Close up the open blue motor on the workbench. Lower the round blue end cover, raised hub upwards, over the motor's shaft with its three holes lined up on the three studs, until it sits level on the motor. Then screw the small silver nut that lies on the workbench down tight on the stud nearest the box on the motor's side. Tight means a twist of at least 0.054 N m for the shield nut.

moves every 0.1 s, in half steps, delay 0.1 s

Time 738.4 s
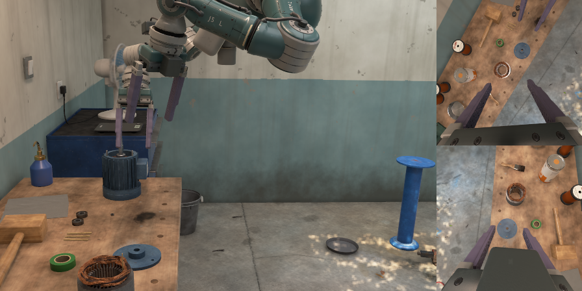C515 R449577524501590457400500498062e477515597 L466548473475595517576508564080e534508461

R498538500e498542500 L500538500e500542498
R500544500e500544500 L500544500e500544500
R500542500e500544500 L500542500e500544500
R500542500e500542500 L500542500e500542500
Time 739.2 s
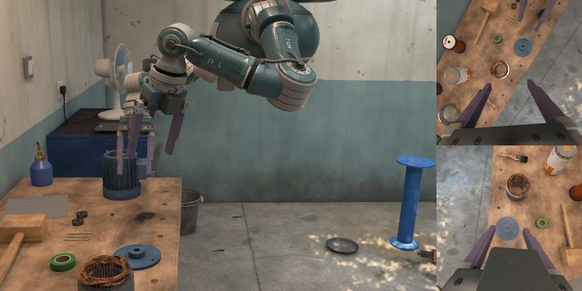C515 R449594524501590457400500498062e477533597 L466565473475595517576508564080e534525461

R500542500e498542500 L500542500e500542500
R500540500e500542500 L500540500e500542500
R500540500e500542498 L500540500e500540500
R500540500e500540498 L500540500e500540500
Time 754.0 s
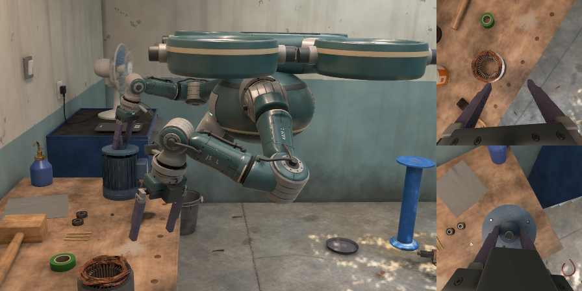C515 R415608638472595513548502588043e481561653 L466609473475595517576508564080e533571461

R500510500
hold
hold
R500502500498500500510
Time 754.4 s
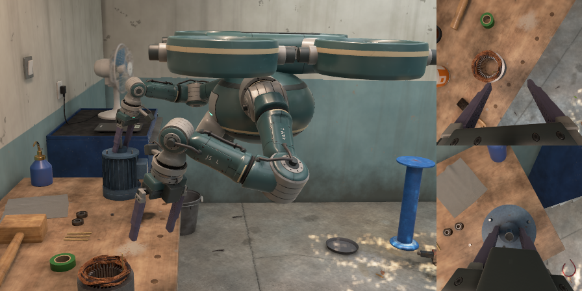C515 R415610638472595513548502588043e482562653 L466609473475595517576508564080e533571461

hold
hold
hold
hold
hold
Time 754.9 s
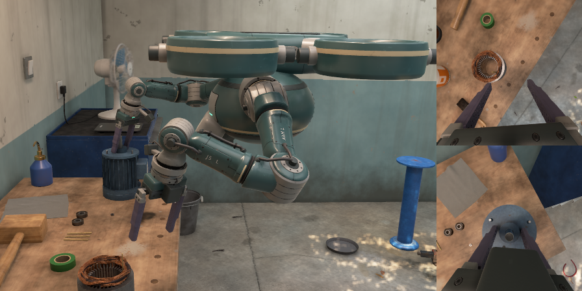C515 R415610638472595513548503588053e482562653 L466609473475595517576508564080e533571461

R510490497
R525472490
R535458476500496500500
R537452462500492500500
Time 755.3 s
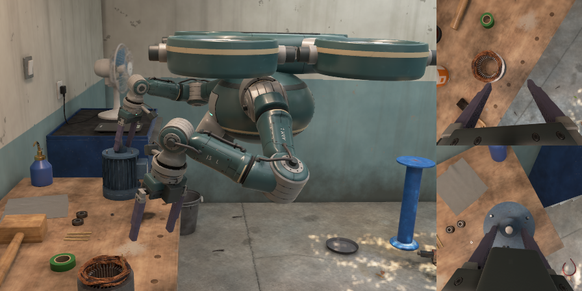C515 R418606636471595513548503588053e483561655 L466609473475595517576508564080e533571461

R525466439500484502500
R507490416501474504500
R492510398501464504500
R484516393501460504500e465510457
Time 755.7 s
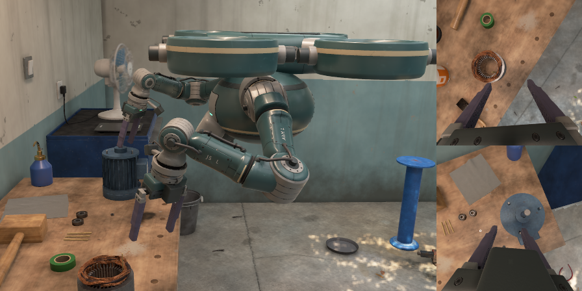C515 R422602623468594509535503594053e482560654 L466609473475595517576508564080e533571461

R482522399501460504500
R486530407501462504500
R489542419501462504500
R491556431501460506500
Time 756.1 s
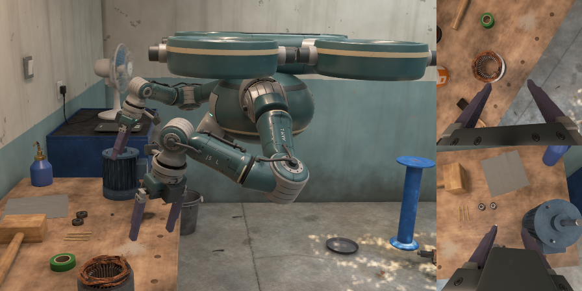C515 R419607603464593501508503600053e475563645 L466609473475595517576508564080e533571461

R493572444501460506500
R496586460501462506500
R498594474501466504500
R500598484501468504500
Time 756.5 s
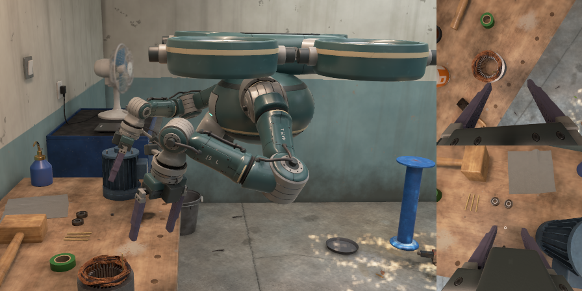C515 R418622592462592492481501598053e475569640 L466609473475595517576508564080e533571461

R500590490501470504500
R501578494501474504500
R501560496499480504500
R502540498498488502500
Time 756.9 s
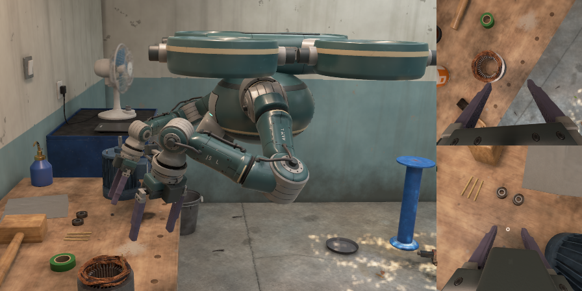C515 R418640590462591485462500593053e479576638 L466609473475595517576508564080e533571461

R500520500500494500500
hold
hold
hold
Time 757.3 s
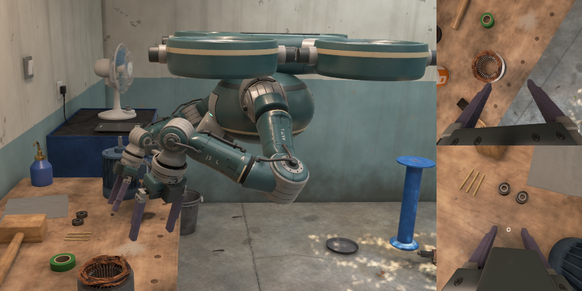C515 R418643590463591483458500591053e479578638 L466609473475595517576508564080e533571461

R500500500
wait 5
R502502498
hold
hold
hold
R498504500500514500469
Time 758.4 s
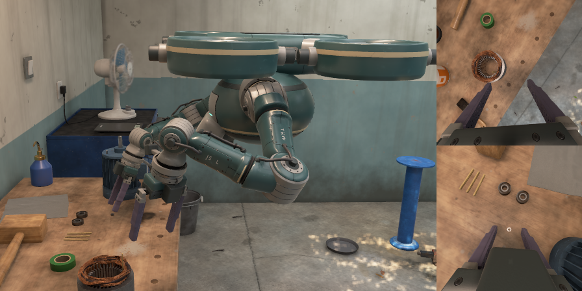C515 R418644590463591483458500591053e479578638 L466609473475595517576508564080e533571461

R498510500500530500500
R498514498500538500500
R498514500500540500500e496510476
R496512501500536500500
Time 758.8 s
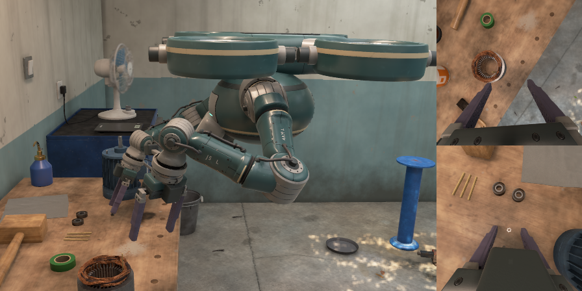C515 R418645589461591489474500596047e480580635 L466609473475595517576508564080e533571461

R496512501500530500500
R498516498500518500500
R498516500
R498510500
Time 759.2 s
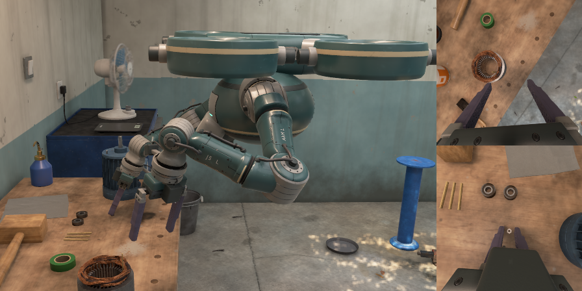C515 R417648589459591497494500600022e479581630 L466609473475595517576508564080e533571461

hold
hold
hold
R500500500500500500478
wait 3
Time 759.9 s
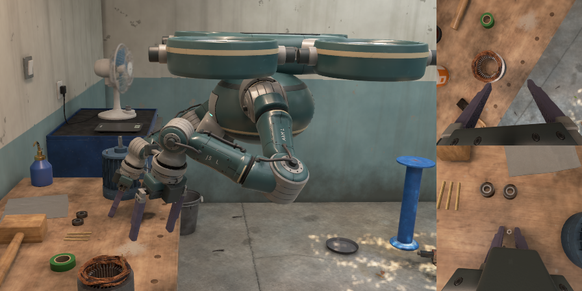C515 R417649589459591498495500600022e479582629 L466609473475595517576508564080e533571461

hold
hold
hold
hold
R500488502500496500500
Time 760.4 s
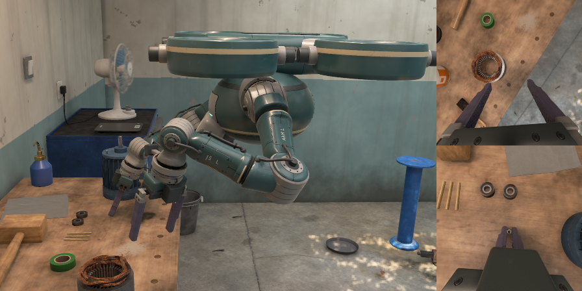C515 R417649589459591498495500600010e479582629 L466609473475595517576508564080e533571461

R501464506500490500500
R502434510500482500500
R502410514500474500500
R505396517500470500500
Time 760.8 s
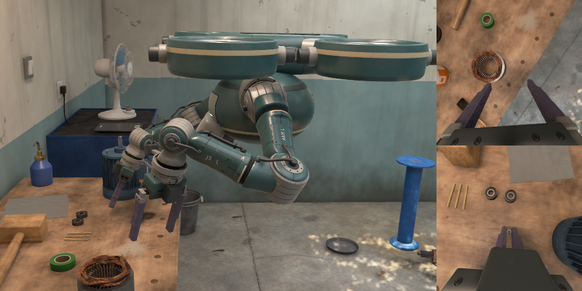C515 R417640591459591494486500599010e479579634 L466609473475595517576508564080e533571461

R505390517500468500500
R505388519500468500500
R506390525500466498500e497440543
R510402537502464498500
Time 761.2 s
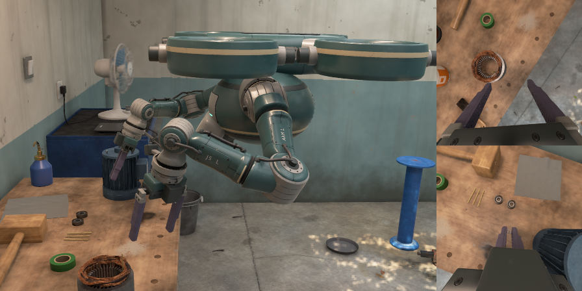C515 R418618595461591485464500593010e478570644 L466609473475595517576508564080e533571461

R514420552500462500500
R517442568500460500500
R519466584500460500500
R521486594500462498500
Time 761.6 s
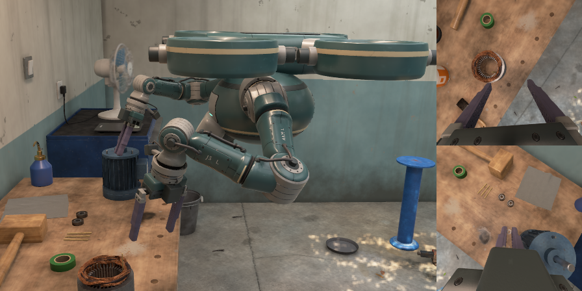C515 R421603606467591475440500580010e482560654 L466609473475595517576508564080e533571461

R523500598500464500500
R519506586500468500500
R517508568502476500500
R512510551502484500500
